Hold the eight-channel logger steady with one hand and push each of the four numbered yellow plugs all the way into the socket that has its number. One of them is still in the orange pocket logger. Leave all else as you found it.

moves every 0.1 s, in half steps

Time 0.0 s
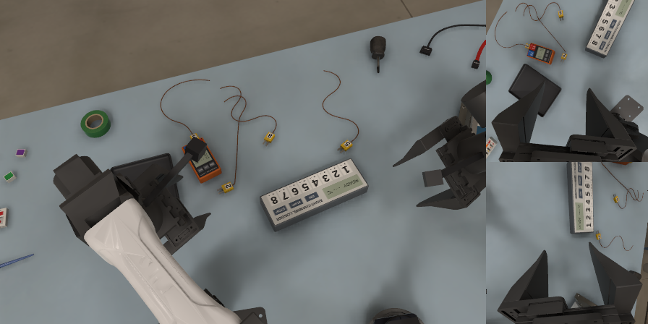C560 R557677340452586514461464585075 L467666331523588542562520424075

hold
R497504508497500493500 L501500504502508502500
R491512519495502485500 L504502513503520505500
R485520540491504470500 L512506523506540511500
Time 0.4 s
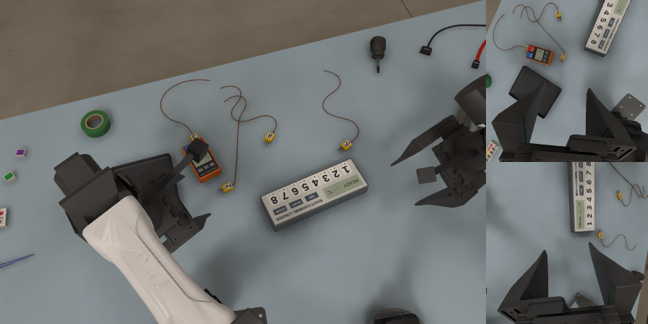C560 R556679342457589512459469586075 L467667331525588540556521420075

R477528561490504454460 L523508533511560516500
R470536578492502444460 L528512536518576522500
R462546587495500438481 L530518536524584527500
R459548592501500437500 L534526528528588527500
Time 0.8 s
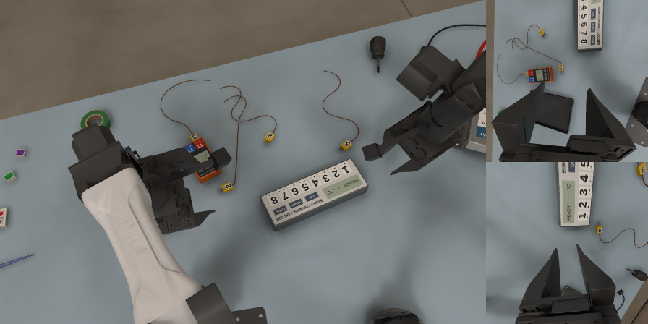C560 R551685355487599509453485587034 L473670336531588537514534407075

R456544596505498438500 L538532517528590527500
R457538594510496445500 L536534513532588528500
R460536588511494451500 L534532512534588528500
R469538570509494459500 L535532510535588529500
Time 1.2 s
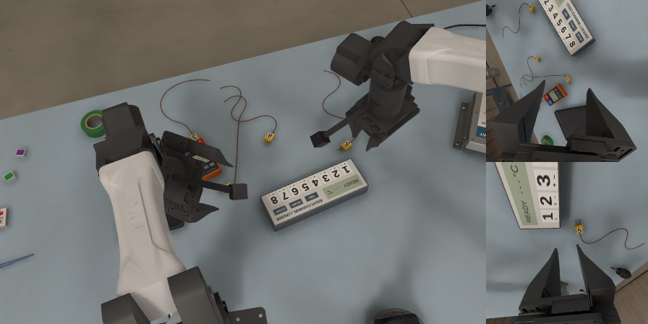C560 R544690371517597516448495585034 L479674339536586536461549422075

R478542553506496467500 L535534508537588529500
R487540536502498476500 L535530508541588530500
R492530523501498484500 L533524508545588531500
R493520515 L533524508549588531500
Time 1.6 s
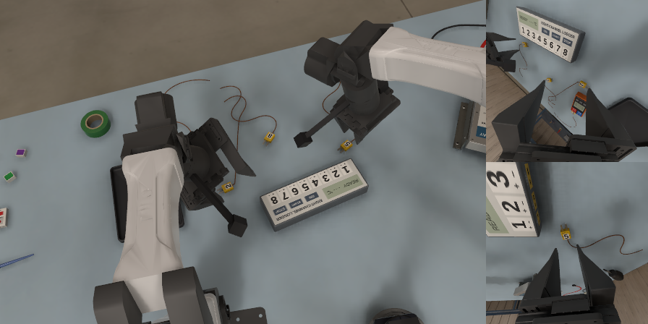C560 R542696377530594518446501584034 L485678340540584538422553467075

L532526504549586531500
L533526500552584530500
L531526499552584530500
L531526499550582529500
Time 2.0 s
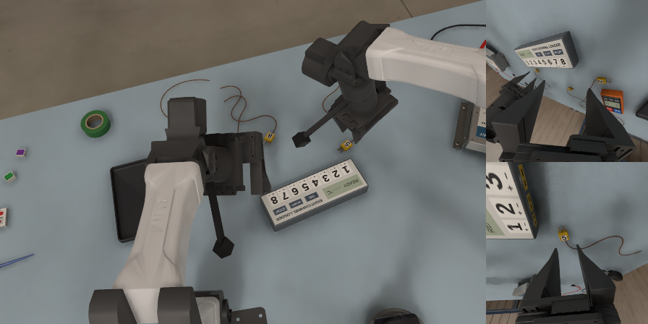C560 R541696378530594518446501584034 L490683340546579540411539525075

L530526501550580529500
L529526497552578528500
L530526493552576526500
L527526487554572526500
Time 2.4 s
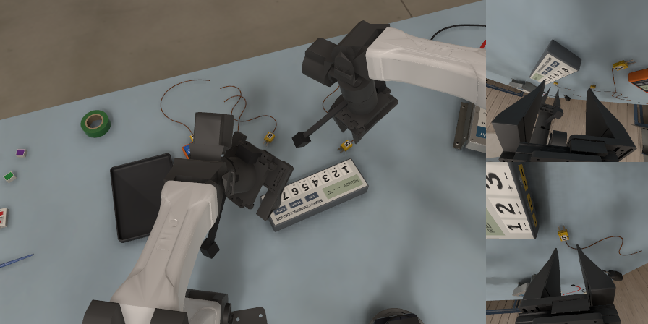C560 R541696378530594518446501584034 L495687340552575540430511570075

L528526483555570524500
L522522480549558521500
L515516484538544515500
L510510490525528511500
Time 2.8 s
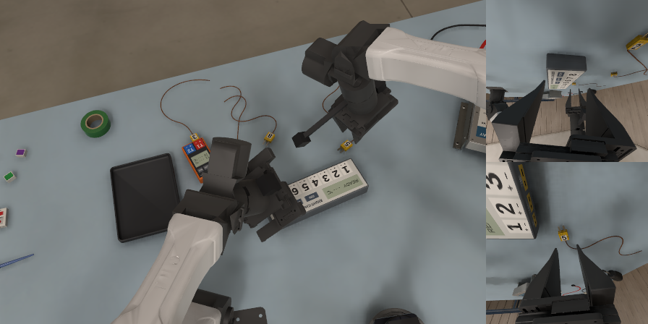C560 R541696378530594518446501584034 L499690337558570541457484589075

hold
hold
hold
R502508500 L500506500
R502516498499498496500 L498514498500500500500
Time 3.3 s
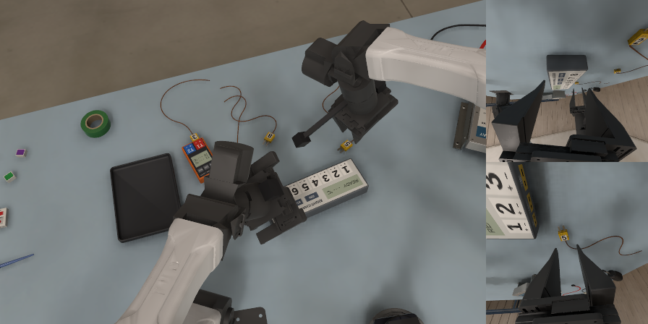C560 R541696378530594518446500584034 L499690336558570541460481590075

R505526495 L496524497496500499500
R507534495 L498532498494500497500
R509540494497496495500 L500534500
R507536495 L498524510499502496500
